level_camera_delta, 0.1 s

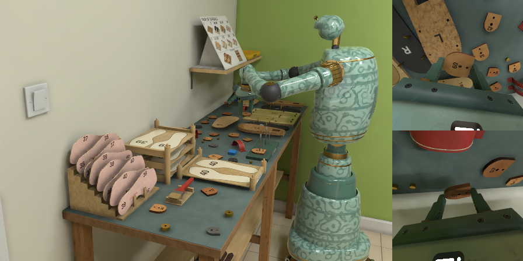R 226 582 2513, -63 78 3, -5 0 -100, 58. L 271 530 2036, 0 100 0, -81 0 -59, 61. Base. Camera 645, 1 30 95, 100 -2 0

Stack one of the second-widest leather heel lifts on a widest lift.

R536478485492507499490 L500500500500500500490 B500500500
